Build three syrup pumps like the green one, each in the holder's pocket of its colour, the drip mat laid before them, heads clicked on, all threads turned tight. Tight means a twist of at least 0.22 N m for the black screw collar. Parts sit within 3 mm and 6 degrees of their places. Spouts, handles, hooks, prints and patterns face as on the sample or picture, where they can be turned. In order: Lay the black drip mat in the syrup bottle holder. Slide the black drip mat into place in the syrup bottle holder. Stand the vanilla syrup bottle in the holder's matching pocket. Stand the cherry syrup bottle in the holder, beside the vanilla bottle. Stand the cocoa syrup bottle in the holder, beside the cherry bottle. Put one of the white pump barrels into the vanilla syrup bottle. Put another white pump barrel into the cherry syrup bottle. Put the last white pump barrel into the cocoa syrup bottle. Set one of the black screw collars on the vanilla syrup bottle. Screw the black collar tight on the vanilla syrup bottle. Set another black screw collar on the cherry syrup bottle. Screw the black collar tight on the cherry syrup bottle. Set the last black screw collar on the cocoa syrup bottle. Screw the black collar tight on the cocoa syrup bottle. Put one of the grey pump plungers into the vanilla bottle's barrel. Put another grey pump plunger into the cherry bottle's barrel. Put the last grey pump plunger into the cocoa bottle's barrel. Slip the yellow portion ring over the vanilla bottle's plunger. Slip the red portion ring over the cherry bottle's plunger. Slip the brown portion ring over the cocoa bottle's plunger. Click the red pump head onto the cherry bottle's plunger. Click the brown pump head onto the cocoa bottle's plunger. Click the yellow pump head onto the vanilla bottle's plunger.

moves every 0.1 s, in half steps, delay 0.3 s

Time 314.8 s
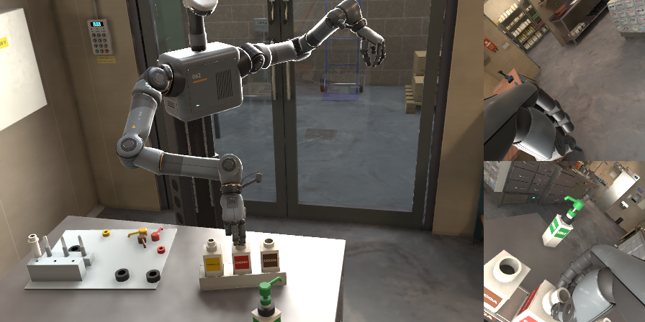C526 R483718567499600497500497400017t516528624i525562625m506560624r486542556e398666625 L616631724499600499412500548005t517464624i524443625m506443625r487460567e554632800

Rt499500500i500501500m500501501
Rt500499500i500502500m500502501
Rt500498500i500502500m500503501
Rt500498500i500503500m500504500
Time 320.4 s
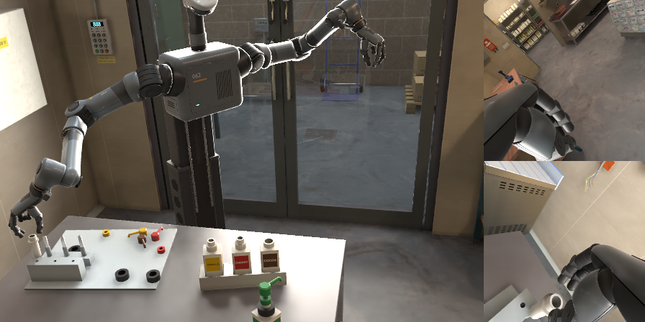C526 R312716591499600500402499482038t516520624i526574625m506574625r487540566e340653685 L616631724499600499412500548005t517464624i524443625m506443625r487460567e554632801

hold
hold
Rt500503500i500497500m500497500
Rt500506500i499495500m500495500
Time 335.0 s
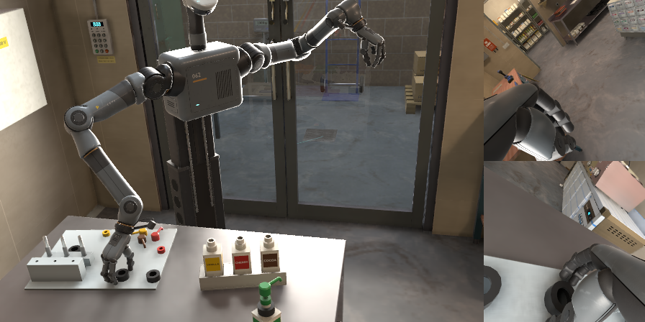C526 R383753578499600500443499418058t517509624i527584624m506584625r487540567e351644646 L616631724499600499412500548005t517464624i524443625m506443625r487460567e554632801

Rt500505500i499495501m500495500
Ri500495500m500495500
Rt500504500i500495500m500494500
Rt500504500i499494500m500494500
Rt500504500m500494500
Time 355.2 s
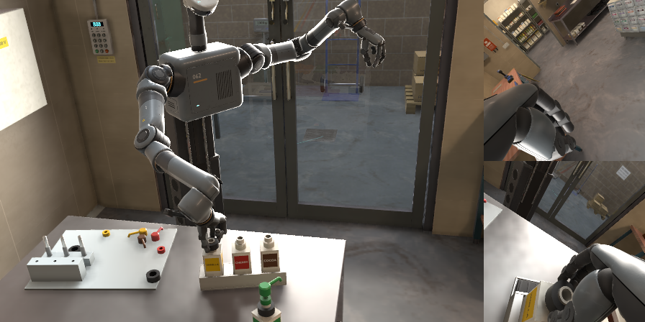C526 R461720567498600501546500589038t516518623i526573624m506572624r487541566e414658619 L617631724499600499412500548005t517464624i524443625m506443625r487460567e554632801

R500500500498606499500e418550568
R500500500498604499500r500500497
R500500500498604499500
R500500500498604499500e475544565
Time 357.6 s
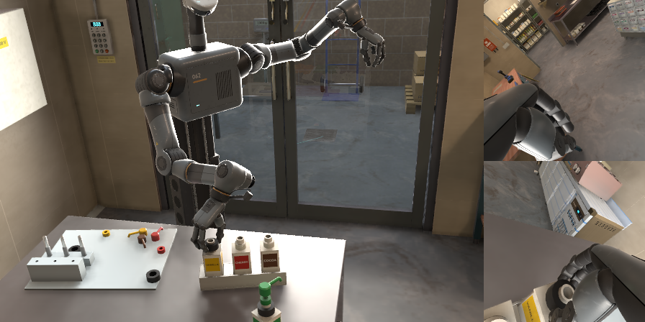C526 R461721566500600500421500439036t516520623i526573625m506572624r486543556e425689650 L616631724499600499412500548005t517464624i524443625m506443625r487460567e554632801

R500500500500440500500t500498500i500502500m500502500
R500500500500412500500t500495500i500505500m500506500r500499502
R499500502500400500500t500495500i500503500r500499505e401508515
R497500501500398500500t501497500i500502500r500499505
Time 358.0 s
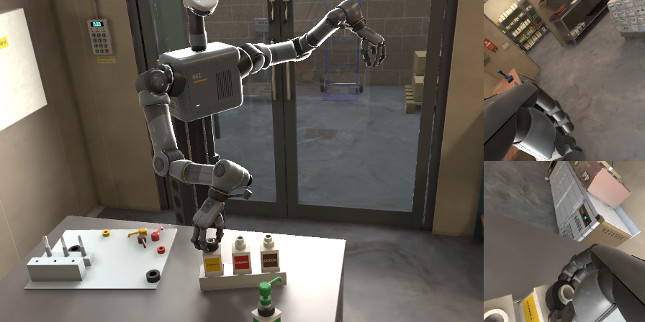C526 R460721566500600500430500429041t516518624i526575625m506574624r486543556e421690651 L616631724499600499412500548005t517464624i524443625m506443625r487460567e554632800

R497500501501398498500t501500500m500501500r500499505
R499500502501396498500r500499505
R502500501501396498500r500499505
R500498500501396498500
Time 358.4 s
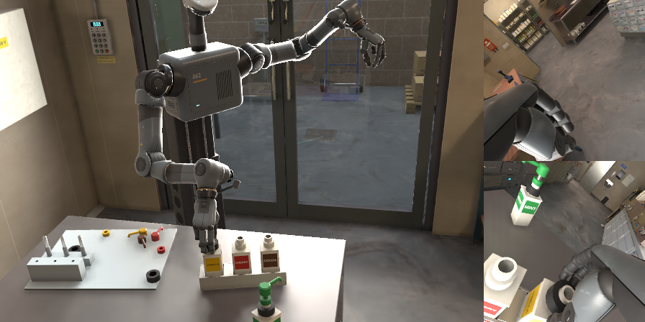C526 R460721566499600501491501400050t516513624i526579625m506580625r487541560e402692654 L616631724499600499412500548005t517464624i524443625m506443625r487460567e554632800

R498498499502396496500
R498498499502398496500
R498498499501398498500
R499498497501398498500
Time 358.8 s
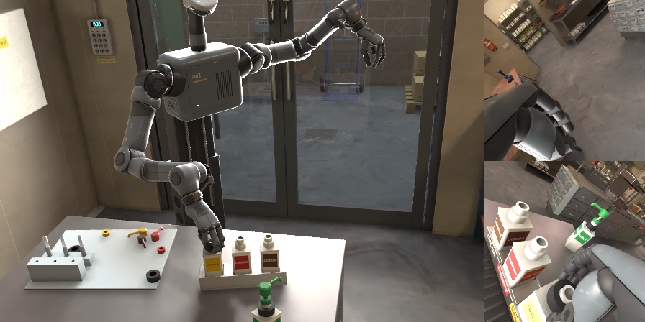C526 R461721567498600501563502422049t517514624i526579625m506580625r487540566e386685650 L616631724499600499412500548005t517464624i524443625m506443625r487460567e554632800

R499496497503398499500
R501496498503398499500
R501496498503396499500
R500496500503396499500
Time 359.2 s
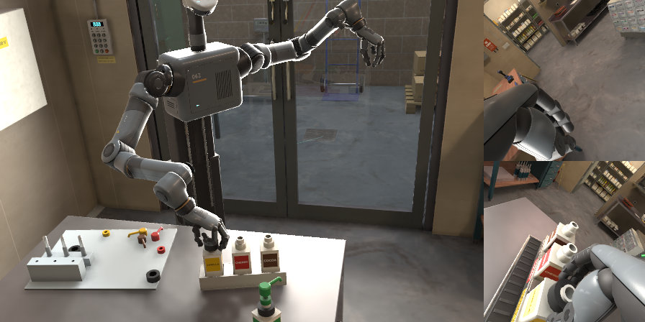C526 R460721567498600501599502487049t517514624i526579625m506580625r487540566e383673637 L616631724499600499412500548005t517464624i524443625m506443625r487460567e554632801

R502496501502398501500
R502496501500400500500
R500496500500416500500
R500496500501438503500
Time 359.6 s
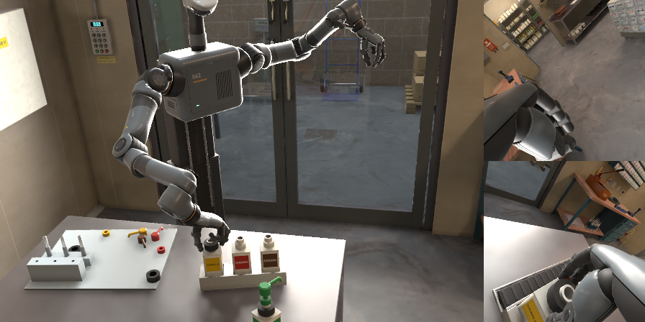C526 R460721567499600501581501559049t517514624i526579625m506580625r487540567e399664624 L616631724499600499412500548005t517464624i524443625m506443625r487460567e554632801

R499496502501464503500
hold
hold
R498500499
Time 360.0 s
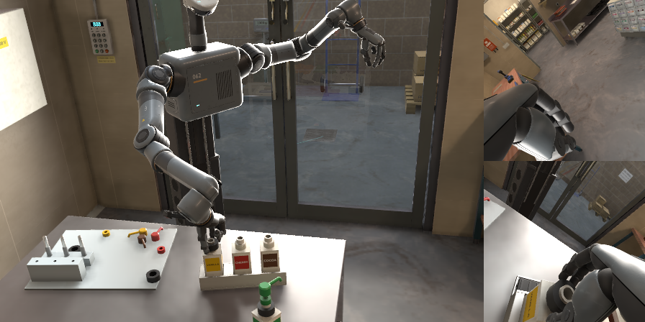C526 R460721567499600501532500595049t517514624i526579625m506580625r487540567e418655618 L616631724499600499412500548005t517464624i524443625m506443625r487460567e554632801

hold
Rt500503500i500497500m500497500
R502502501500502500500t500505500i500495500m500495500
R502502501m500495500
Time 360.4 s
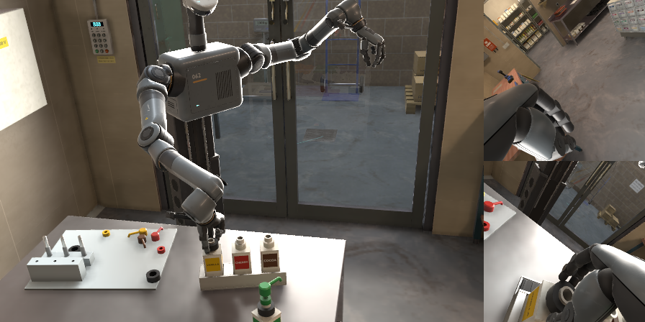C526 R460720567498600501526500596049t517514624i526579625m506580625r487540567e421654618 L616631724499600499412500548005t517464624i524443625m506443625r487460567e554632801

R502500501500504500500t500504500i500495500m500495500
R500500500500510500500t500499500i500495500m500495500
R498500499500522500500i500500499m500495500
R500500500500538500500t500506499i500498499m500498499
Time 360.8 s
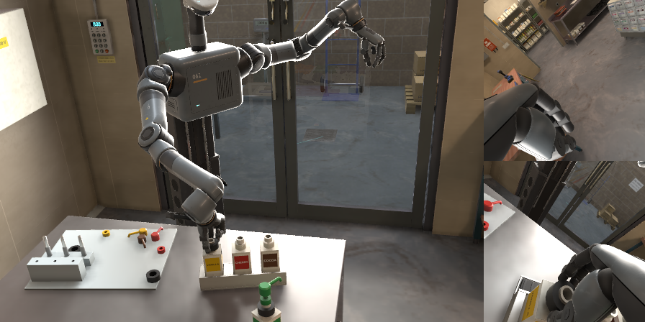C526 R460721567498600501527500596042t517517624i526575625m506576624r487540567e421654618 L616631724499600499412500548005t517464624i524443625m506443625r487460567e554632800

R500502500500564500500t501518497i500494499m500495498r500500498
R498500499500590500500t502527494i499489498m500492497r500500497
R496500500498600499500t503528493i499486498m500489497
R497500501499604497500i499486497m500489496r500500497
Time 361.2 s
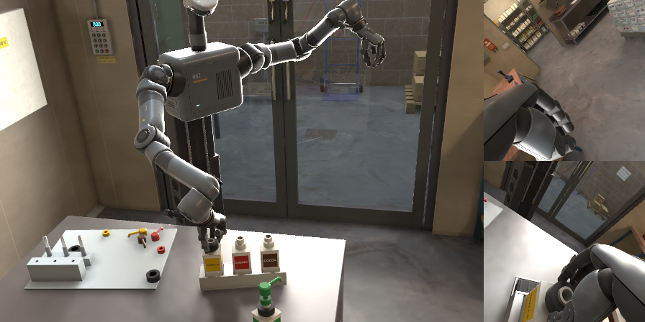C526 R461721567498600501543500590040t517516624i526573624m506572625r487540567e416657618 L616631724499600499412500548005t517464624i524443625m506443625r487460567e554632801

R499500502501606498500t504527493i499485497m500487496r500500497
R499500502500604500500
R500500500498604499500t505527493r500500497
R500502500498604499500
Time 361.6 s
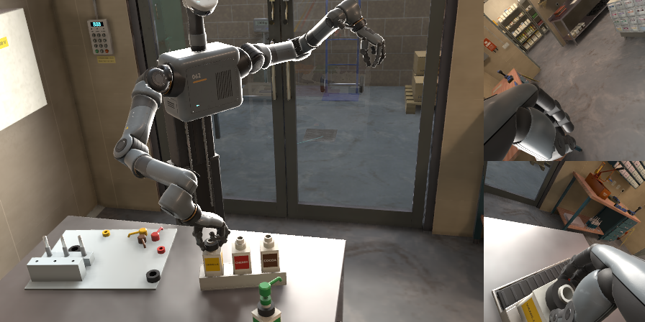C526 R460721566498600501591501541036t515520623i526573625m506572624r487540563e395667627 L616631724499600499412500548005t517464624i524443625m506443625r487460567e554632800

R500502500498602499500
R502502501498604499500r500501498e510554558
R502502501497604501500
R502500501499604502500
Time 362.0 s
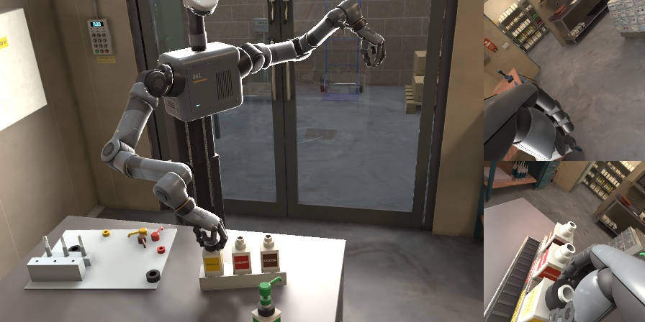C526 R460721566499600502594502467036t516520623i526573625m506572624r487540560e381675639 L616631724499600499412500548005t517464624i524443625m506443625r487460567e554632800

R503500499499606502500r500501498
R503502499499606502500
R502502501499604502500
R500500500499604502500
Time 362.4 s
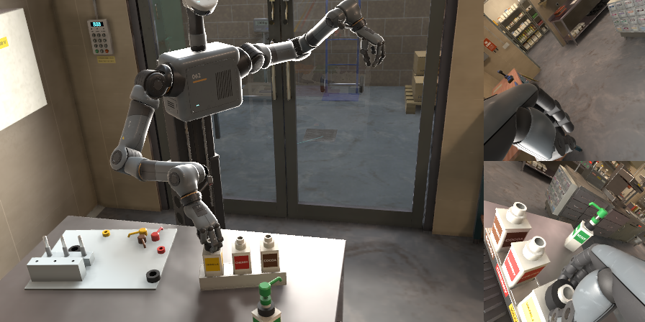C526 R460721567500600501545501411036t516520624i526573625m506572624r487541558e387686650 L616631724499600499412500548005t517464624i524443625m506443625r487460567e554632800

R501500498498604504500
R501502498500600504500e598486478
R502500501501586503500
R502500501501564503500
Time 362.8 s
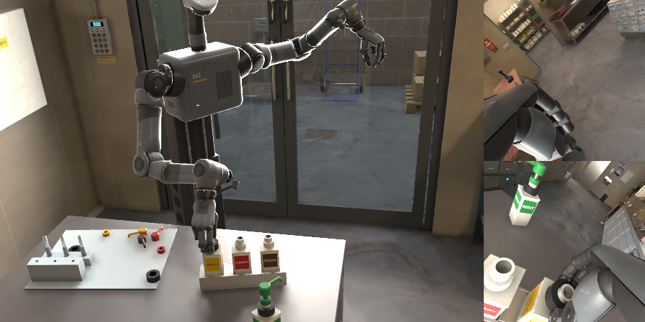C526 R460721566501600501470501405036t516520624i526573625m506572624r487542556e406692653 L616631724499600499412500548005t517464624i524443625m506443625r487460567e554632801

R500500500499534502500
R500500500499512502500
Rt504524494i499486497m500490497r500501500
Rt504519496i499489498m500492498
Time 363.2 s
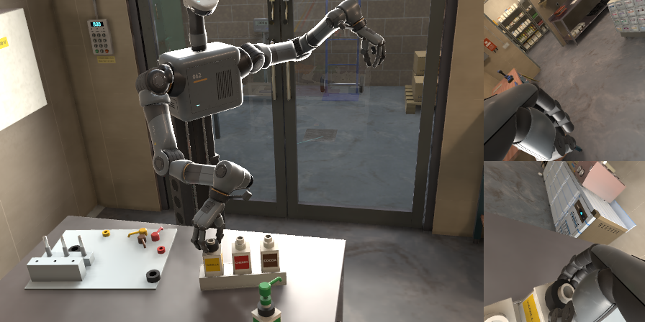C526 R460721566500600500420500440036t516520624i526573625m506572624r487542556e423689649 L616631724499600499412500548005t517464624i524443625m506443625r487460567e554632801

Rt503515497i499492498m500494498
R500500500500498500500t500505499i500497499m500498499
R500502500500494500500t499500500i500501500m500501500r500499500
R500500500500484500500t499499500m500501500
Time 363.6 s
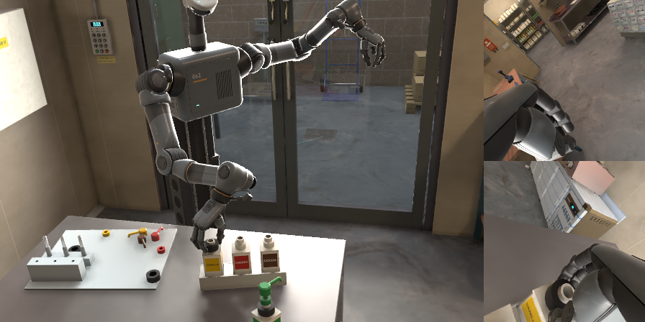C526 R460721566500600500417500444036t517520624i526573625m506572624r486543556e425688649 L616631724499600499412500548005t517464624i524443625m506443625r487460567e554632801

R500500500500468500500t500499500i500502500m500502500
R500502500500438500500t500498500i500502500m500502500
R497500501500412500500t500495500i500505500m500506500r500499502e411516517
R497500501500398500500t500495500i500504500m500506500r500499505
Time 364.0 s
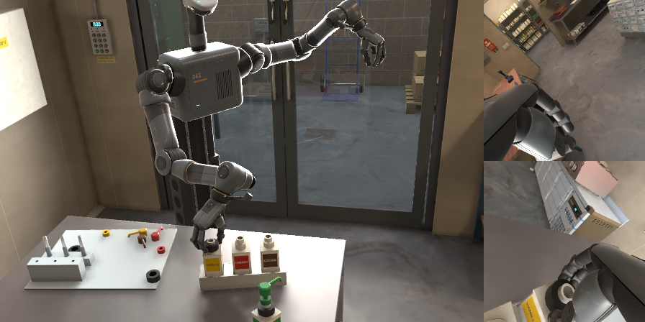C526 R460721566500600500420500440040t517518624i526575625m506573624r486542556e424689650 L616631724499600499412500548005t517464624i524443625m506443625r487460567e554632801

R499500502500396500500t500497500m500504500r500500506
R499500502501394498500t501500500m500501500r500499506
R500498500501394498500t500501500r500499505e407474489
R500498500501396498500r500499504
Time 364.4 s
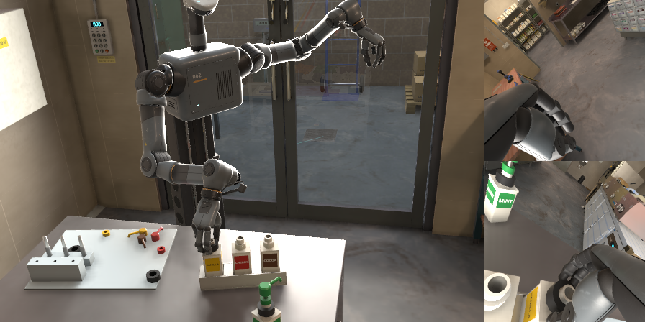C526 R460722566499600500467500406049t516514624i526579625m506579624r487541558e407692653 L616631724499600499412500548005t517464624i524443625m506443625r487460567e554632801

R500498500501396498500
R500498500501394498500
R498498499501396498500r500500501
R498498499502396496500
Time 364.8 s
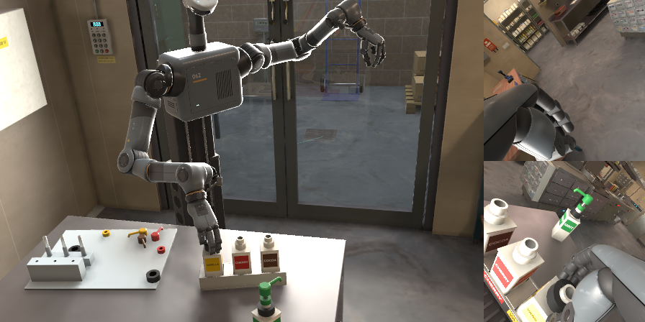C526 R460722567498600501542502409050t517514624i527580625m506580624r487540565e388687651 L616631724499600499412500548005t517464624i524443625m506443625r487460567e554632801

R499498497503394497500e520452437
R501496498503396499500
R503496499501394498500
R501496498501396498500
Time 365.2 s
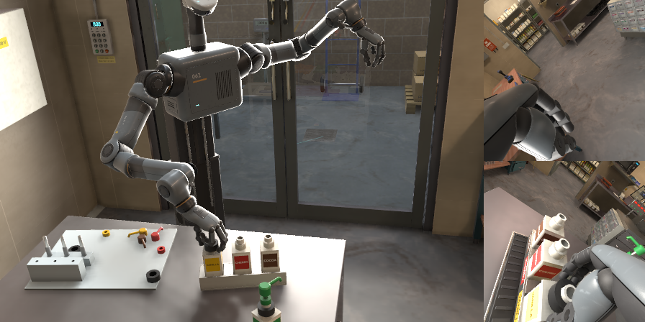C526 R460722567498600501594502465050t517514624i527580625m506580624r487540567e380674640 L616631724499600499412500548005t517464624i524443625m506443625r487460567e554632801

R501496498503394499500
R500496500502396501500
R502496501502398501500
R502496501502414501500
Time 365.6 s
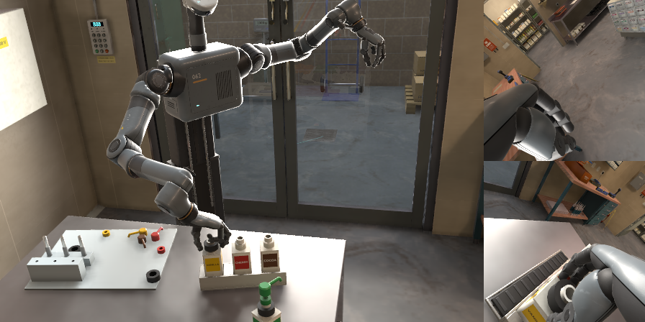C526 R460722567499600500591501541050t517514624i527580625m506580624r487540567e393666627 L616631724499600499412500548005t517464624i524443625m506443625r487460567e554632800

R500494500501436503500
R498494499499464502500
hold
hold
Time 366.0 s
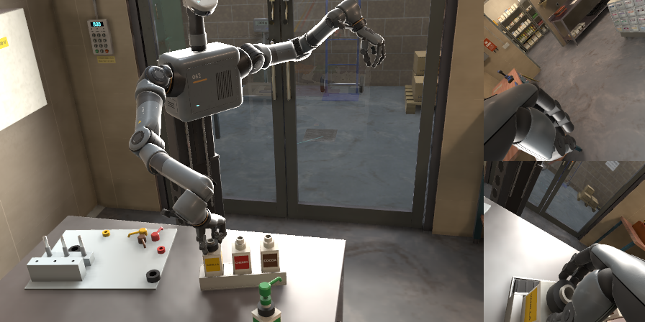C526 R460722567499600501542499591050t517514624i527580625m506580624r487540567e415657618 L616631724499600499412500548005t517464624i524443625m506443625r487460567e554632801

hold
hold
R502500501
Rt500505500i500495500m500495500
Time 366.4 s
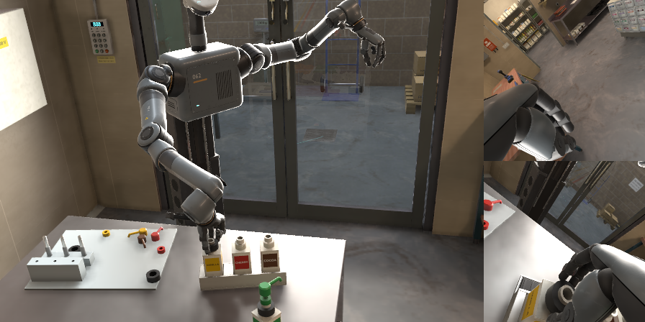C526 R460721567499600500527500596050t517514624i527580625m506580624r487540567e420654618 L616631724499600499412500548005t517464624i524443625m506443625r487460567e554632801

R502502501
R500502500500502500500t500505500i500495500m500495500
R500500500500506500500t500504500i500495500m500495500
R500500500500516500500t500499500i500495500m500495500
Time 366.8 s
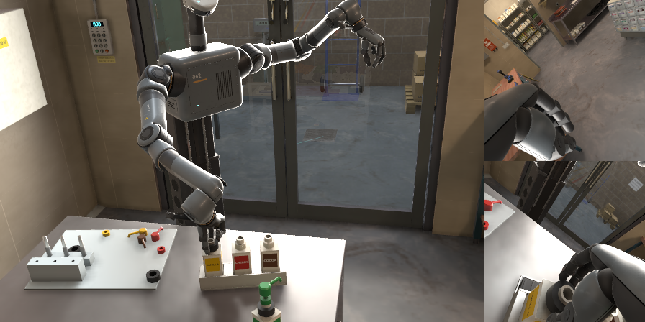C526 R460721567498600500528500596048t517514624i526579625m506579624r487540567e420654618 L616631724499600499412500548005t517464624i524443625m506443625r487460567e554632800

R500500500500528500500i500501500m500498500
R498500499500550500500t501511498i500496499m500497499r500500499
R497502501500578500500t502523495i499492498m500493497r500500497
R497502501500596500500t503529492i499487497m500489496
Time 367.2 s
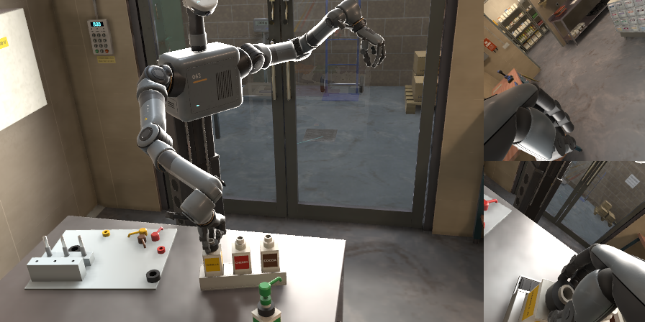C526 R460721567498600501533500594039t516517624i526574625m506573625r487540567e419655618 L616631724499600499412500548005t517464624i524443625m506443625r487460567e554632800

R496500500501604498500t503527493i499487497m500488496r500500497
R497500501499604497500t504527493i499485497m500487496r500500497e395538554
R499500502498604499500r500500497
R499500502500604500500r500500497
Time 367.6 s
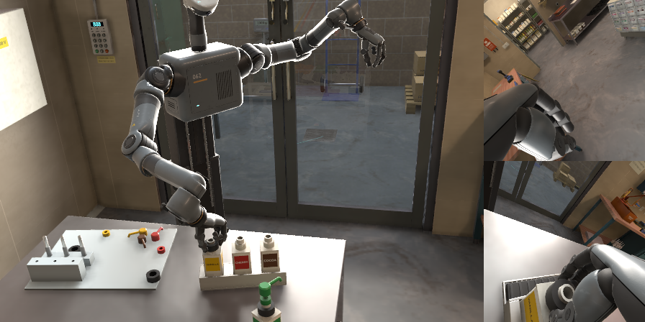C526 R460722567498600501575501566036t515520623i526573624m506572624r487540564e402663622 L616631724499600499412499548005t517464624i524443625m506443625r487460567e554632800

R500502500500604500500
R500502500498604499500t505527493r500500497e468542560
R502500501498602499500
R502500501498604499500
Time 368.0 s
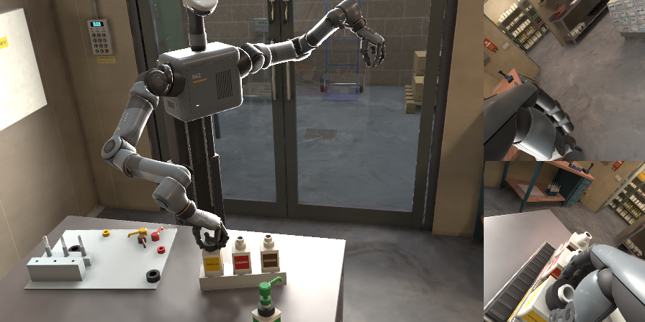C526 R460721567498600502600502495036t515520623i526573624m506572624r487540561e383670634 L616631724499600499412500548005t517464624i524443625m506443625r487460567e554632800

R503502499497604501500r500501499
R503500499497606501500
R502500501499606502500
R501500498499604502500r500501499
